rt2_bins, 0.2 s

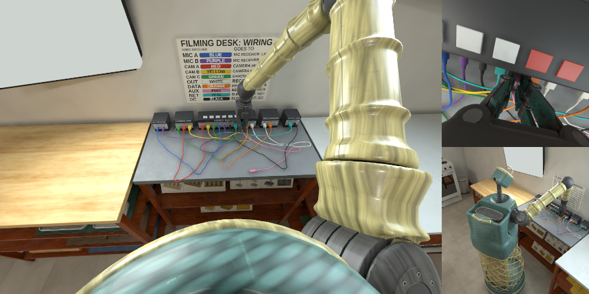R 737 -434 47, -2 1 -100, -36 -93 0, 11. Base. Head -24 49. Camera 120 -31 703, 60 -27 -75, -40 -91 0

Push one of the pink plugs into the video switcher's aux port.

0 131 127 128 129 130 128 255 128 128 128 128 128
